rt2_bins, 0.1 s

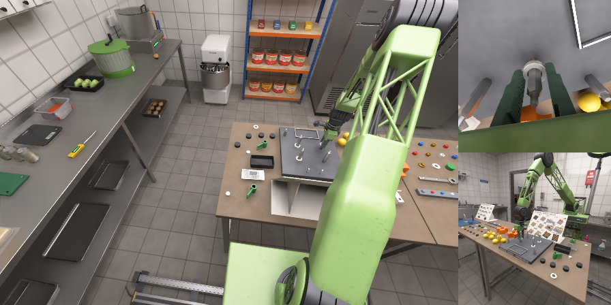R 821 -235 62, 0 0 -100, 99 -15 0, 32. Base. Camera 17 205 872, 64 9 -77, 13 -99 0

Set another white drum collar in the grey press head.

0 128 128 122 128 128 128 255 128 128 128
